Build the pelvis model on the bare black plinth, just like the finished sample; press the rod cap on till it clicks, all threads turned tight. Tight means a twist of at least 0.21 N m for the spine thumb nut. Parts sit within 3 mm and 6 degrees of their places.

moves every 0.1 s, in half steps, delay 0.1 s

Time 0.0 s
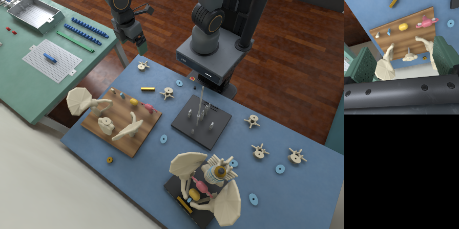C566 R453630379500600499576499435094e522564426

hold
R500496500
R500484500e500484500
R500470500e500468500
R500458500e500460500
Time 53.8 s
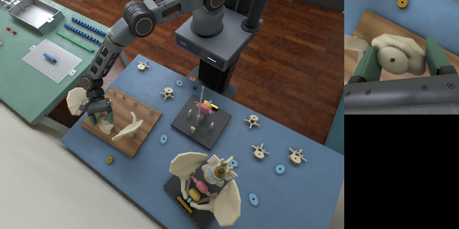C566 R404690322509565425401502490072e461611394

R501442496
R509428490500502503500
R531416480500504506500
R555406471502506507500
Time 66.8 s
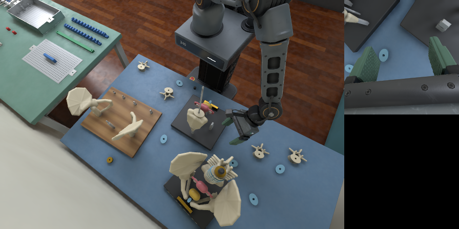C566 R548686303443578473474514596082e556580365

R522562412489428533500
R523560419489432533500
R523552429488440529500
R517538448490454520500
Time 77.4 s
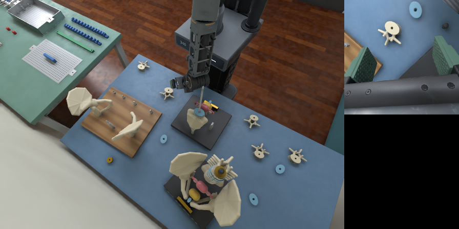C566 R499683371474582551596519519094e519561373

R484530515495580490500
R484530512495580490500
R484530509496580489500
R483530507496578489500
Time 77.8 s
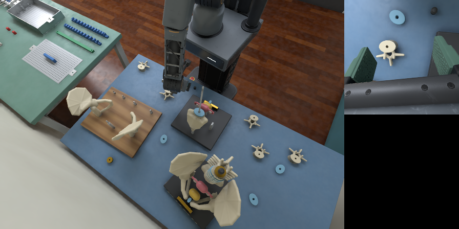C566 R495689374513584553590512459094e503567374

R482530503496578486500
R482528500496578486500
R480528498496578486500
R479528497496578486500
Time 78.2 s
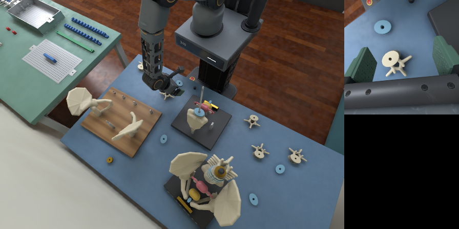C566 R491696374548582532551503414094e487574379

R477528496498578485500
R474528496498576485500
R474528496498574487500
R474524496498566487500
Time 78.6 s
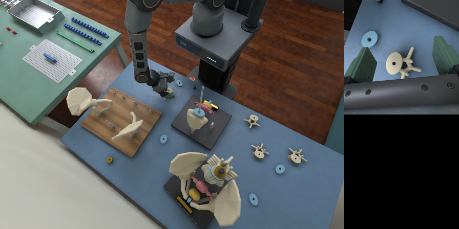C566 R485702373566575496495499400094e473582388

R479518497498550490500
R486512498498534493500
R493506499500518497500
hold
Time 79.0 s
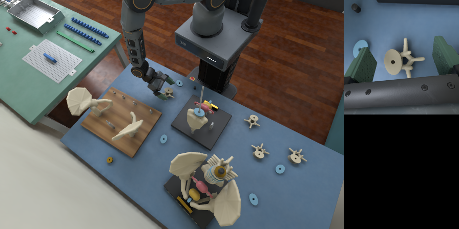C566 R481706373565571472461500408094e465588396

R500500500500500500500
hold
R500504500
R499522501
R499540504
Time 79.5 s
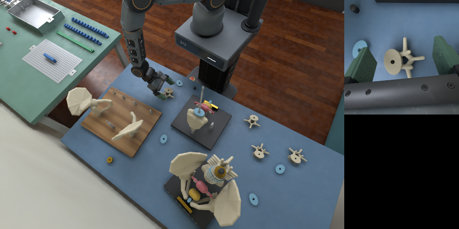C566 R481707373565571472461500408094e464589396

R497542503
R499534501
R500520500
hold
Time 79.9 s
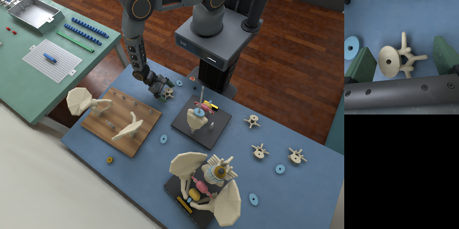C566 R481714373565571472461500408094e463596396

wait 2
R500500500500500500460
R500500500500500500460
R500500500500500500460
hold
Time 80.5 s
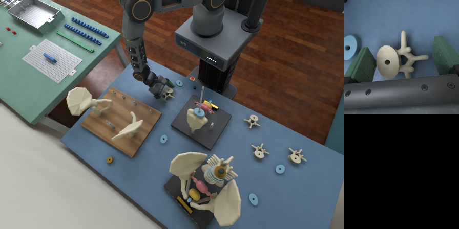C566 R481715373565571472461500408094e462596395

R500500500500500500460
R500500500500500500490
R500500500500500500490
R500500500500500500490
R500488500
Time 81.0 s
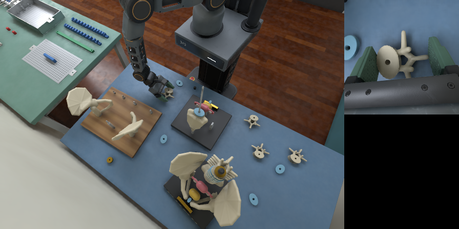C566 R481715373565571472461500408080e462596395

R500468500
R501442496501500499500
R505418488503500497500
R510398471503502497500
